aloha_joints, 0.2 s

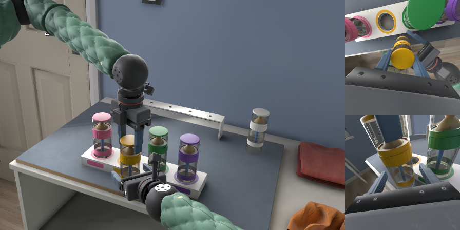R joints 87 56 -108 135 -16 -7 -89, 573 -1 74, 27 94 -22, 96 -27 0, 86. L joints 113 31 -102 124 -74 79 -90, 571 -1 168, 0 0 -100, 2 -100 0, 55. Torso joints 488. Base. Camera 64 -633 675, 65 61 -45, 71 -70 6
[1.978, 0.548, -1.783, 2.160, -1.284, 1.387, -1.570, 0.50, 1.510, 0.970, -1.876, 2.357, -0.282, -0.127, -1.546, 0.78, 0.488, 0.000, 0.000, 0.000]

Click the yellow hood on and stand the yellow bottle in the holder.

[2.012, 0.552, -1.769, 2.150, -1.241, 1.404, -1.585, 0.41, 1.510, 0.971, -1.876, 2.358, -0.282, -0.128, -1.546, 0.78, 0.488, 0.000, 0.000, 0.000]
